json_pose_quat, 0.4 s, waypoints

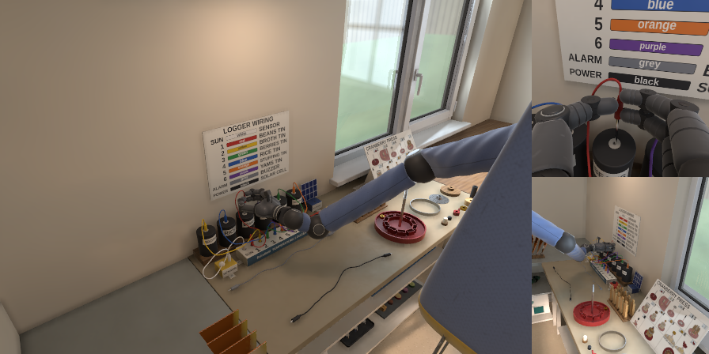R 1000 112 214, 96 27 -2, 27 -96 2, 2, tips 0 -15 159, 15 8 160, -15 11 161. Base. Camera -91 650 937, 76 -45 -46, -52 -85 -3
{"arm": {"position": [1.000, 0.112, 0.214], "rotation": [0.087, -0.707, -0.103, -0.694], "gripper": 0.002, "thumb": [0.000, -0.015, 0.159], "index": [0.015, 0.008, 0.160], "middle": [-0.015, 0.011, 0.161]}, "base": [0.000, 0.000, 0.000]}

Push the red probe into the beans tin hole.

{"arm": {"position": [1.005, 0.115, 0.206], "gripper": 0.000, "thumb": [0.000, 0.004, 0.146], "index": [0.015, -0.007, 0.151], "middle": [-0.015, -0.006, 0.151]}}
